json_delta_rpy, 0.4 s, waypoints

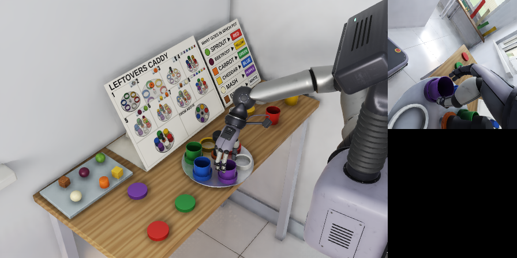R 431 -183 66, 0 0 -100, 7 100 0, 52, tips 13 6 105, 20 71 105, 6 71 105, -8 36 47. Base. Camera -5 694 950, 42 -67 -61, -85 -53 0

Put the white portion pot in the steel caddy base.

{"arm": {"position": {"x": 0.0, "y": 0.8, "z": 163.0}, "grip": 0.92, "thumb": {"thumb_x": 0.0, "thumb_y": -10.9, "thumb_z": -0.5}, "index": {"index_x": 0.0, "index_y": 11.5, "index_z": 0.0}, "middle": {"middle_x": 0.0, "middle_y": 11.5, "middle_z": 0.0}, "ring": {"ring_x": 0.1, "ring_y": -2.3, "ring_z": 8.8}}}
